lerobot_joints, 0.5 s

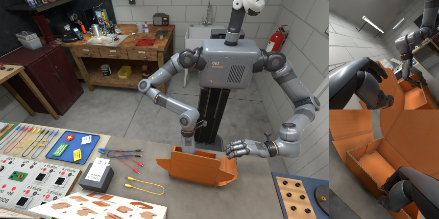R joints 18 58 -47 129 32 -76 58, 455 -160 46, -23 0 -97, 97 11 -23, 0, tips 17 37 123, 24 52 124, 6 49 123, -12 45 119. L joints 23 48 -27 112 116 -44 -59, 514 20 182, 12 -68 -72, -13 71 -69, 42, tips 17 -17 123, 26 -76 125, 6 -76 124, -15 -76 121. Torso joints 723. Base. Camera 920 -190 831, -70 -15 -70, -16 99 -4
{"right_j1.pos": 18.4, "right_j2.pos": 58.0, "right_j3.pos": -46.9, "right_j4.pos": 128.8, "right_j5.pos": 31.9, "right_j6.pos": -76.1, "right_j7.pos": 58.5, "right_grip.pos": 0, "right_thumb_x.pos": 17.3, "right_thumb_y.pos": 36.8, "right_thumb_z.pos": 123.0, "right_index_x.pos": 23.9, "right_index_y.pos": 51.5, "right_index_z.pos": 124.2, "right_middle_x.pos": 5.6, "right_middle_y.pos": 49.0, "right_middle_z.pos": 123.2, "right_ring_x.pos": -12.4, "right_ring_y.pos": 44.9, "right_ring_z.pos": 119.3, "left_j1.pos": 23.1, "left_j2.pos": 48.5, "left_j3.pos": -26.8, "left_j4.pos": 112.2, "left_j5.pos": 116.3, "left_j6.pos": -44.1, "left_j7.pos": -58.6, "left_grip.pos": 44, "left_thumb_x.pos": 16.8, "left_thumb_y.pos": -17.1, "left_thumb_z.pos": 123.0, "left_index_x.pos": 26.2, "left_index_y.pos": -75.8, "left_index_z.pos": 125.0, "left_middle_x.pos": 5.6, "left_middle_y.pos": -75.8, "left_middle_z.pos": 124.3, "left_ring_x.pos": -15.2, "left_ring_y.pos": -76.0, "left_ring_z.pos": 121.0, "t1.pos": 723.5, "forward.pos": 0.0, "left.pos": 0.0, "turn_left.pos": 0.0}

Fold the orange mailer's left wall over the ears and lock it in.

{"right_j1.pos": 18.2, "right_j2.pos": 57.6, "right_j3.pos": -47.7, "right_j4.pos": 127.6, "right_j5.pos": 32.0, "right_j6.pos": -75.5, "right_j7.pos": 58.1, "right_grip.pos": 0, "right_thumb_x.pos": 22.0, "right_thumb_y.pos": 71.5, "right_thumb_z.pos": 105.3, "right_index_x.pos": 22.0, "right_index_y.pos": 32.0, "right_index_z.pos": 114.2, "right_middle_x.pos": 5.6, "right_middle_y.pos": 42.0, "right_middle_z.pos": 119.6, "right_ring_x.pos": -12.4, "right_ring_y.pos": 43.1, "right_ring_z.pos": 118.5, "left_j1.pos": 22.3, "left_j2.pos": 53.0, "left_j3.pos": -22.4, "left_j4.pos": 110.8, "left_j5.pos": 119.7, "left_j6.pos": -50.8, "left_j7.pos": -59.1, "left_grip.pos": 44, "left_thumb_x.pos": 17.0, "left_thumb_y.pos": -17.2, "left_thumb_z.pos": 123.4, "left_index_x.pos": 25.8, "left_index_y.pos": -76.0, "left_index_z.pos": 125.0, "left_middle_x.pos": 5.6, "left_middle_y.pos": -75.9, "left_middle_z.pos": 124.4, "left_ring_x.pos": -15.5, "left_ring_y.pos": -76.4, "left_ring_z.pos": 121.0, "t1.pos": 722.4, "forward.pos": 0.0, "left.pos": 0.0, "turn_left.pos": 0.0}
